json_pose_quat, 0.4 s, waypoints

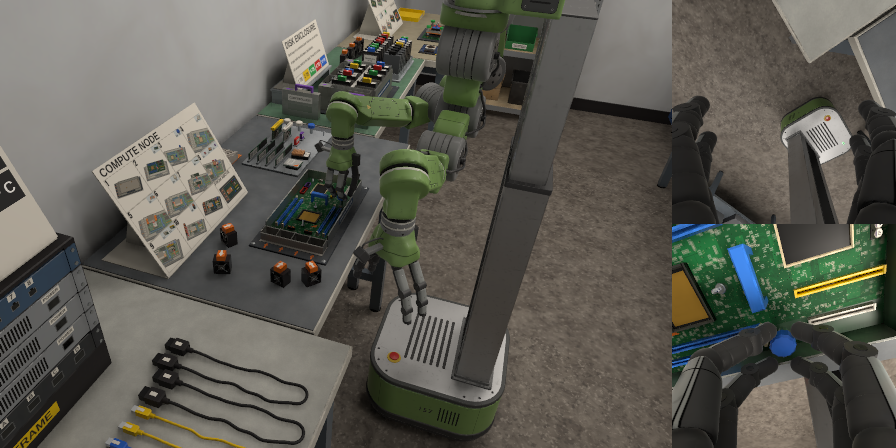R 363 124 59, -4 0 -100, -24 -97 1, 12, tips 18 -14 146, 18 14 146, -18 14 147, -18 -14 147. L 115 607 179, 0 0 -100, 81 -58 0, 126, tips 18 74 147, 18 -74 147, -18 -74 147, -18 74 147. Base. Camera -8 1360 863, 24 -78 -58, -94 -33 4
{"right": {"position": [0.363, 0.124, 0.059], "rotation": [0.003, 0.992, -0.121, -0.018], "gripper": 0.012, "thumb": [0.018, -0.014, 0.146], "index": [0.018, 0.014, 0.146], "middle": [-0.018, 0.014, 0.147], "ring": [-0.018, -0.014, 0.147]}, "left": {"position": [0.115, 0.607, 0.179], "rotation": [0.002, 0.889, 0.457, 0.000], "gripper": 0.126, "thumb": [0.018, 0.074, 0.147], "index": [0.018, -0.074, 0.147], "middle": [-0.018, -0.074, 0.147], "ring": [-0.018, 0.074, 0.147]}, "base": [0.000, 0.000, 0.000]}

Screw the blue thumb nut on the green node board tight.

{"right": {"position": [0.364, 0.124, 0.059], "rotation": [-0.005, 0.942, 0.335, -0.020], "index": [0.018, 0.015, 0.147]}, "base": [0.000, 0.000, 0.001]}
